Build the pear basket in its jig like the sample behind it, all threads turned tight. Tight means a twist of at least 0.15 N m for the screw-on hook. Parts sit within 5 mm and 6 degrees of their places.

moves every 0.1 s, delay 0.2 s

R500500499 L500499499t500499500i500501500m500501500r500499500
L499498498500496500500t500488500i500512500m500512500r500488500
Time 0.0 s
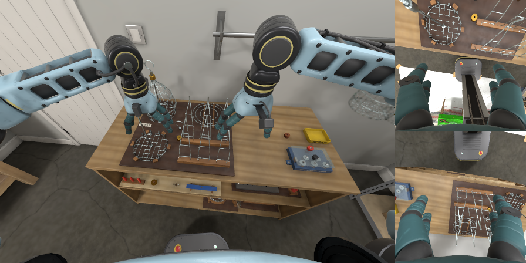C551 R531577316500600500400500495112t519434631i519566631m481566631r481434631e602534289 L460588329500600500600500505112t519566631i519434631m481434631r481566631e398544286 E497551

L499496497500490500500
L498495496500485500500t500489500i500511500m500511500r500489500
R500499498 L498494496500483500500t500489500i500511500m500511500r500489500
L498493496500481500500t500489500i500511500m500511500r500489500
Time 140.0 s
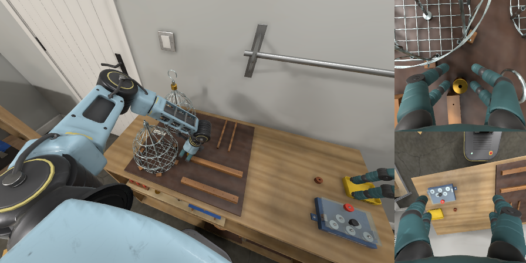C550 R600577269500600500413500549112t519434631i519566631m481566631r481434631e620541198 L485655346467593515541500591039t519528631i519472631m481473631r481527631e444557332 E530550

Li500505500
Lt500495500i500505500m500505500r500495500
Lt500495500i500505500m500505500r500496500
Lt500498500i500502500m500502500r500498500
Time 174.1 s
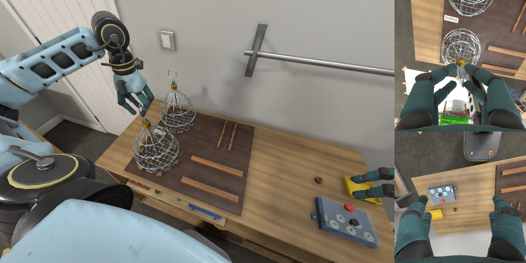C550 R600577270500600500413500549112t519434631i519566631m481566631r481434631e621541198 L451580344499600500593501463014t519515631i519485631m481485631r481516631e392545299 E530550

L499500499499576500500
L499500499499576500500
L500498499500568500500r500498500
L500490499500529500500
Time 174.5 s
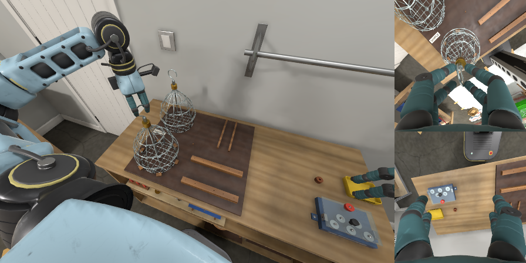C550 R600577270500600500413500549112t519434631i519566631m481566631r481434631e621541198 L451580344499600500520500402014t519515631i519485631m481485631r481515631e392545299 E530550

L500481498500484500500
L500480499500449500500
L500485498500436500500r500500499
L500493499501433500500r500501500
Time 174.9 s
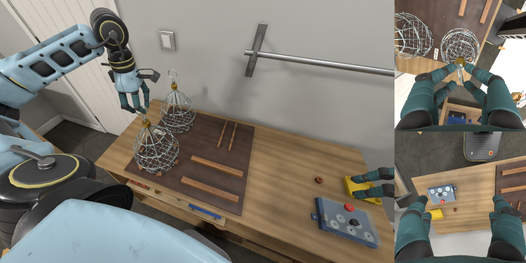C550 R600577270500600500413500549112t519434631i519566631m481566631r481434631e621541198 L451576344499600500514500401014t519515631i519485631m481485631r481514631e393546301 E530550

L499497498501432500500
L500499499501432500500
L500499499500432500500
L500500499500432500500
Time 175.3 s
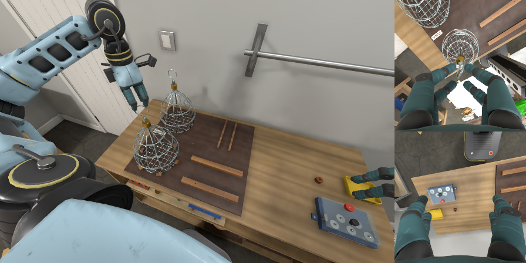C550 R600577270500600500413500549112t519434631i519566631m481566631r481434631e621541198 L451574344499600500580501440014t519515631i519485631m481485631r481514631e393546301 E530550

L500500499500432500500
L500500498501432500500
L500499498501432500500
L499499498501432500500
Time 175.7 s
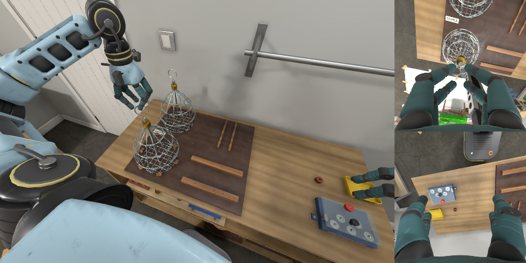C550 R600577270500600500413500549112t519434631i519566631m481566631r481434631e621541198 L451574344500600500599501515014t519515631i519485631m481485631r481514631e393546302 E530550

L499500499500432500500
L499500499500432500500
L500500499500432500500
L500501499501432500500
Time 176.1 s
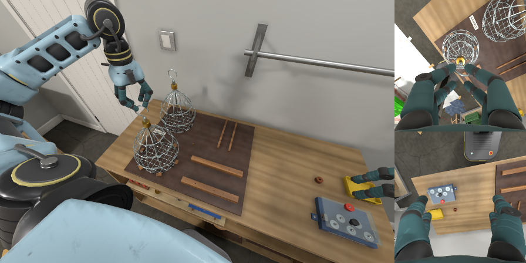C550 R600577270500600500413500549112t519434631i519566631m481566631r481434631e621541198 L451574344500600500566500575014t519515631i519485631m481485631r481514631e393546301 E530550

L500503499501436500500
L499503499500454500500
L499502498500475500500
L500500499
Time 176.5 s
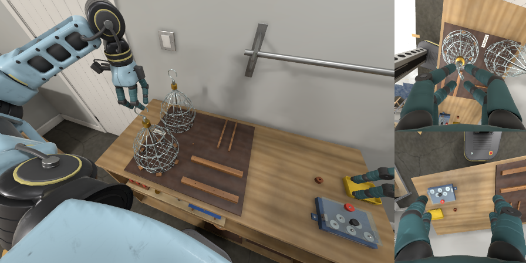C550 R600577270500600500413500549112t519434631i519566631m481566631r481434631e621541198 L451575344500600500495500600014t519515631i519485631m481485631r481514631e393546301 E530550

hold
L500499499
hold
L499503498500501500500
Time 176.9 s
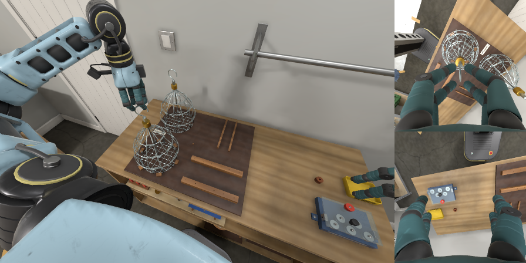C550 R600577270500600500413500549112t519434631i519566631m481566631r481434631e621541198 L451575344499600500482500598014t519515631i519485631m481485631r481514631e393546301 E530550

L500511498500502499500
L500515498500516499500
L500513499500539499500
L499508499500560500500
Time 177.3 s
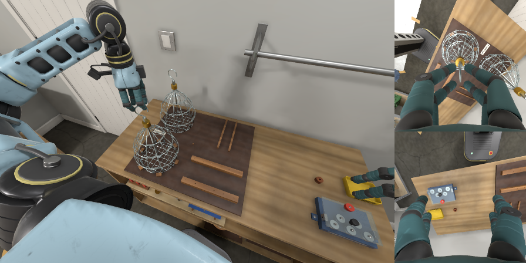C550 R600577270500600500413500549112t519434631i519566631m481566631r481434631e621541198 L451577344500600500483500599014t519515631i519485631m481485631r481514631e392545299 E530550

L500503499500572500500
L500501498500575500500
L500500498500576500500
L500500498500576500500
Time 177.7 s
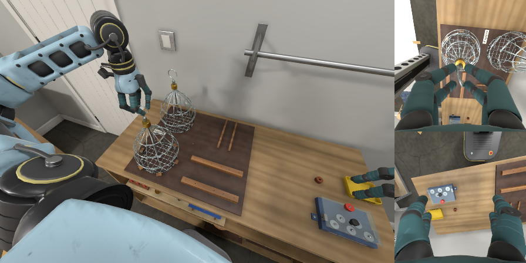C550 R600577270500600500413500549112t519434631i519566631m481566631r481434631e621541198 L451580344500600500548500588014t519515631i519485631m481485631r481516631e392544299 E530550

L499500498501576500500
L499500499500576499500r500498500
L499500499500576499500
L499500499500576499500
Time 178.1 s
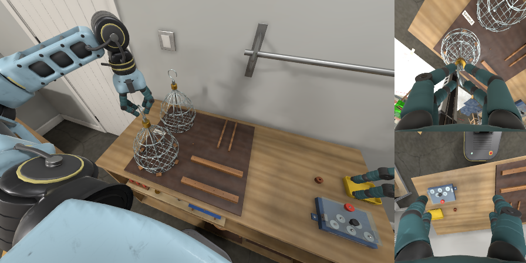C550 R600577269500600500413500549112t519434631i519566631m481566631r481434631e621541198 L451580343500600500598500519014t519515631i519485631m481485631r481516631e392544298 E530550

L500500499501576500500
L499500499501576500500r500497499
L499500499500576500500
L499500499500576500500
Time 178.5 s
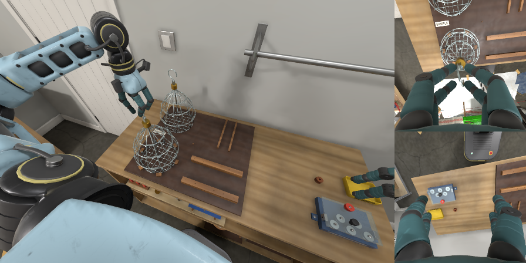C550 R600577270500600500413500549112t519434631i519566631m481566631r481434631e621541198 L451580344500600500569500428014t519515631i519485631m481485631r481515632e392544299 E530550

L500500499500576500500
L500494499
L500485499500507500500
L500480499500465500500
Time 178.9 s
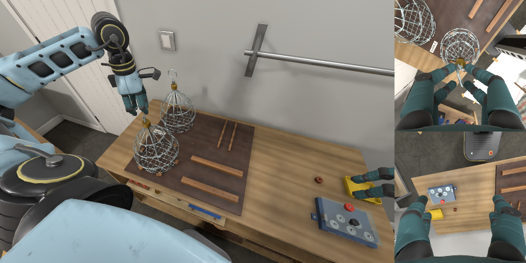C550 R600577270500600500413500549112t519434631i519566631m481566631r481434631e621541198 L451580344500600500493500400014t519515631i519485631m481485631r481515631e392544299 E530550

L500483498500441500500
L499489499500433500500r500501500
L499495499500432500500
L499498499500432500500
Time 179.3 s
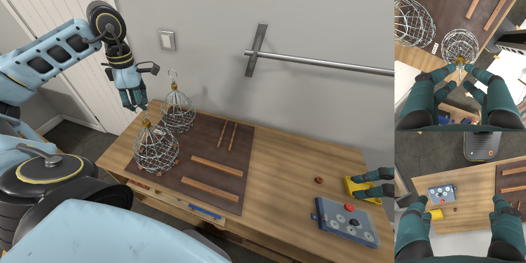C550 R600577270500600500413500549112t519434631i519566631m481566631r481434631e621541198 L451575344500600500533500406014t519515631i519485631m481485631r481513631e393545301 E530550

L500500498500432500500
L500500498500432500500
L500499498500432500500
L500499499500432500500
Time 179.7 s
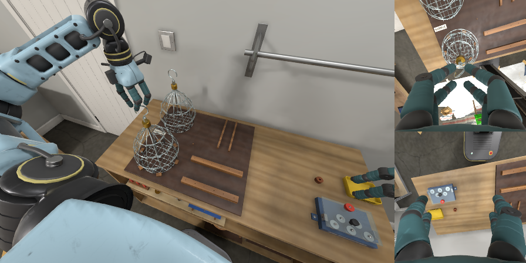C550 R600577270500600500413500549112t519434631i519566631m481566631r481434631e621541198 L451574344500600500594500466014t519515631i519485631m481485631r481514631e393545301 E530550

L499499499500432500500
L499500499500432500500
L499500499500432500500
L500500498500432500500
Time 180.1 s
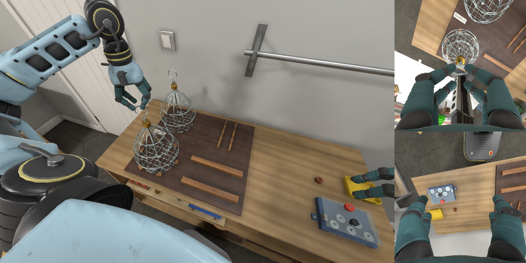C550 R600577270500600500413500549112t519434631i519566631m481566631r481434631e621541198 L451574344500600500594500534014t519515631i519485631m481485631r481514631e393545300 E530550

L500500498500432500500
L500500498499432500500
L500502499499432500500e500504503
L500503499499444500500
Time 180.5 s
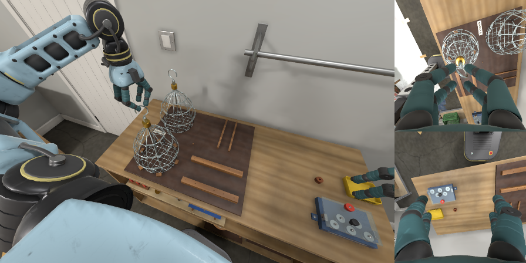C550 R600577270500600500413500549112t519434631i519566631m481566631r481434631e621541198 L451574344501600500541500591014t519515631i519485631m481485631r481515631e392544300 E530550

L500502499500465501500
hold
hold
hold
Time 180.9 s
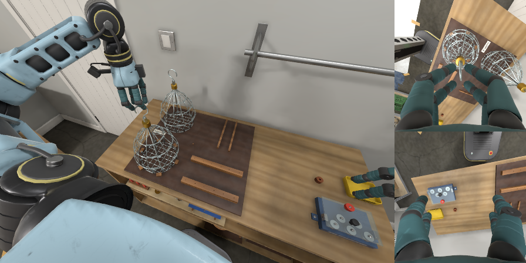C550 R600577270500600500413500549112t519434631i519566631m481566631r481434631e621541198 L451575343500600500482500598014t519515631i519485631m481485631r481515631e393545301 E530550

hold
L499508499500502499500
L499515499501508499500
L499516499501528500500
L499511499501550500500
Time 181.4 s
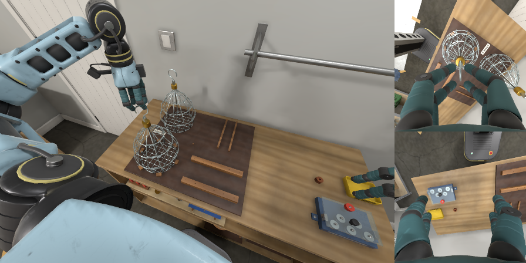C550 R600577270500600500413500549112t519434631i519566631m481566631r481434631e621541198 L451576344500600500483500599014t519515631i519485631m481485631r481515631e392544299 E530550

L500505499500567500500
L500502499500574500500
L500501499500575500500
L500500498501576500500
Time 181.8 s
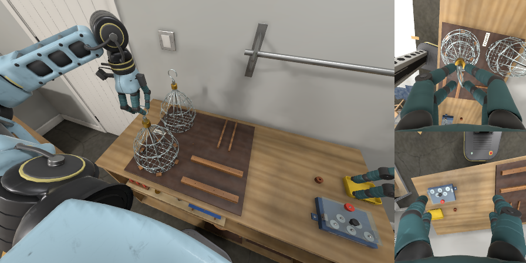C550 R600577270500600500413500549112t519434631i519566631m481566631r481434631e621541198 L451580344500600500548500588014t519515631i519485631m481485631r481515631e392544299 E530550

L500500498501576500500
L499500498501576500500
L499500498500576500500e500504502
L499500499500576500500
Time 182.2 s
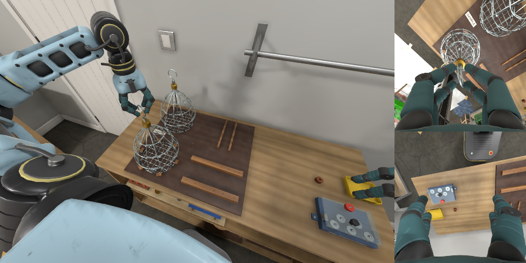C550 R600577270500600500413500549112t519434631i519566631m481566631r481434631e621541198 L451580344500600500598500518014t519515631i519485631m481485631r481516631e391543298 E530550

L499500499500576500500r500498500
L499500499501576500500
L500500499501575500500
L500500499501575500500
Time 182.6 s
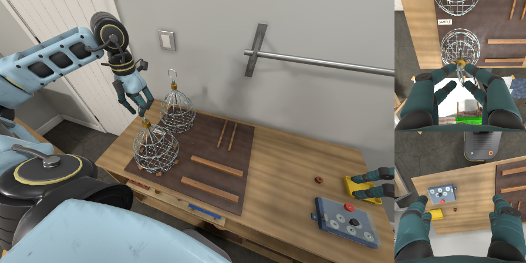C550 R600577270500600500413500549112t519434631i519566631m481566631r481434631e621541198 L451580344500600500583500444014t519515631i519485631m481485631r481516631e391544298 E530550

L499500499500576500500
L499498499500568500500r500498499
L499490499500530500500
L500481499500484500500
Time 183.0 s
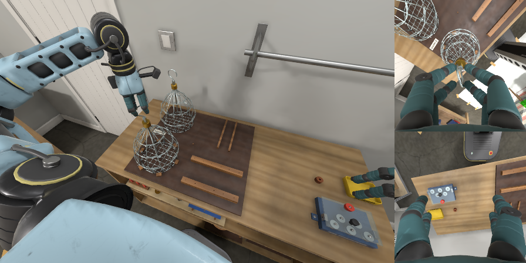C550 R600577270500600500413500549112t519434631i519566631m481566631r481434631e621541198 L451580344501600500500500400014t519515631i519485631m481485631r481515631e391544298 E530550

L500480499500450500500
L500486498500436500500r500500501
L500493499500433500500r500501500
L500497499500432500500
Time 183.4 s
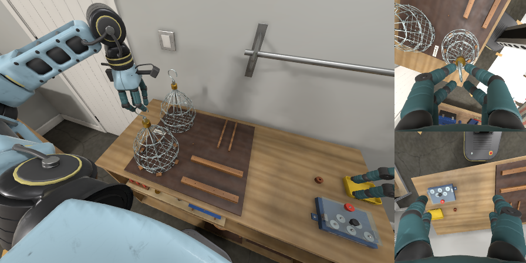C550 R600577270500600500413500549112t519434631i519566631m481566631r481434631e621541198 L451575344501600500533500406014t519515631i519485631m481485631r481514631e392545300 E530550

L500499499500432500500r500501500
L499500499500432500500
L499500498500432500500
L499499498500432500500
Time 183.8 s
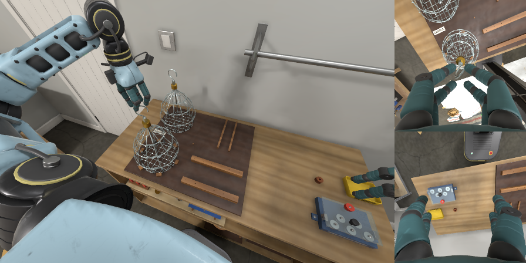C550 R600577270500600500413500549112t519434631i519566631m481566631r481434631e621541198 L451574344500600500590500457014t519515631i519485631m481485631r481515631e393545301 E530550

L500499498500432499500
L500499499500432499500
L500500499500432500500
L500500499500432500500
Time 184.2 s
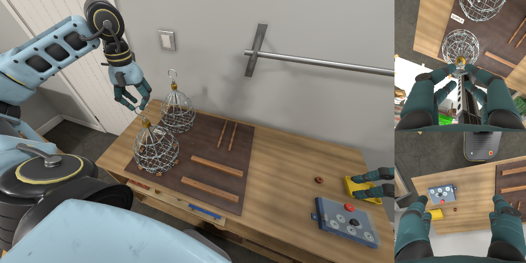C550 R600577270500600500413500549112t519434631i519566631m481566631r481434631e621541198 L451574344500600500597499525014t519515631i519485631m481485631r481515631e392545300 E530550

L500500499500432500500
L500500499500432500500
L499501499499432500500
L499503498499435500500
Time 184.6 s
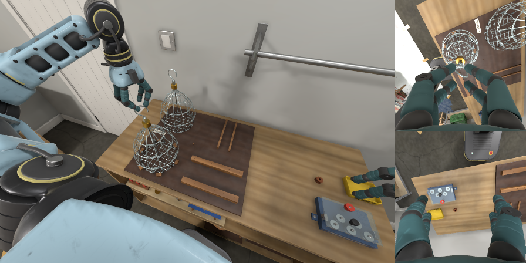C550 R600577270500600500413500549112t519434631i519566631m481566631r481434631e621541198 L451574344500600501550499587014t519515631i519485631m481485631r481515631e393545300 E530550

L500503498500454500500
L500502498500475500500
L500500499
hold
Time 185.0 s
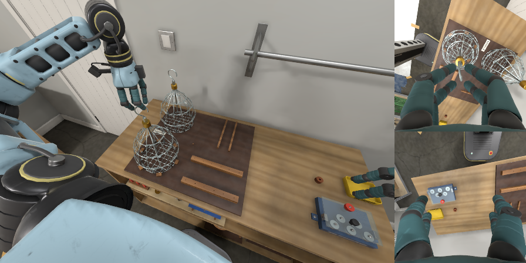C550 R600577270500600500413500549112t519434631i519566631m481566631r481434631e621541198 L451575344500600500485500599014t519515631i519485631m481485631r481515631e392544300 E530550

hold
hold
L499507499500502500500
L500513499500508500500
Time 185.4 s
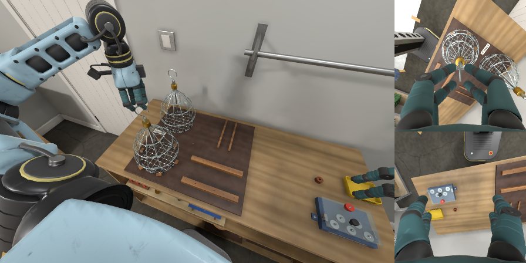C550 R600577270500600500413500549112t519434631i519566631m481566631r481434631e621541198 L451575344500600500482500598014t519515631i519485631m481485631r481515631e392545300 E530550

L500515498500528500500
L500510498501550500500
L499505498501567500500
L499502499501574500500
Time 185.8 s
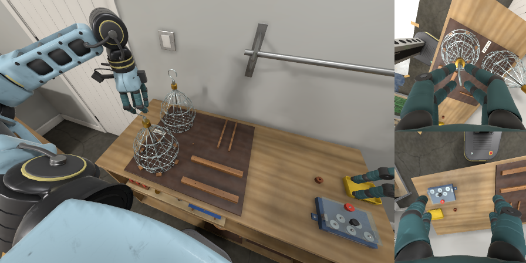C550 R600577270500600500413500549112t519434631i519566631m481566631r481434631e621541198 L451580344500600500508500600014t519515631i519485631m481485631r481515631e392543299 E530550

L499501499500576500500r500499500
L500500499500576500500
L500500499500576500500
L500500498500576500500
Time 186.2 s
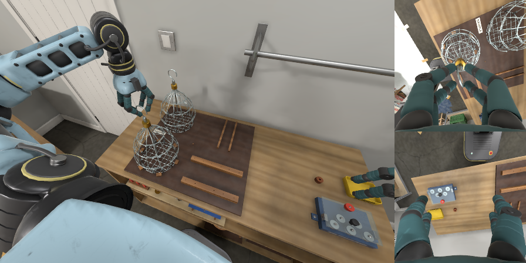C550 R600577270500600500413500549112t519434631i519566631m481566631r481434631e621541198 L451580344500600500587500550014t519515631i519485631m481485631r481516631e391543298 E530550

L499500498500576500500r500498499
L499500498500576500500r500497499
L499500499501576500500
L499500499501576500500
